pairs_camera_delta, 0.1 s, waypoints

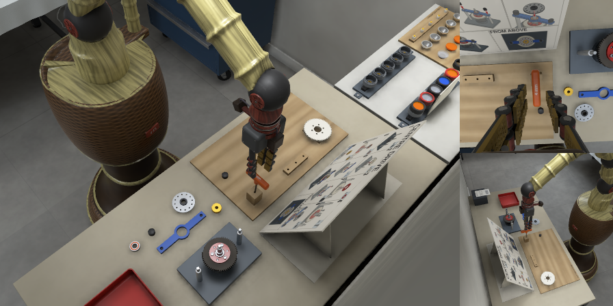R 72 34 1014, -1 57 82, -73 56 -40, 32. Base. Camera 1039, 1 -56 -83

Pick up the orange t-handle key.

position x=+1 y=+12 z=+17 | base forward=+0 left=-1 turn_left=+0.0
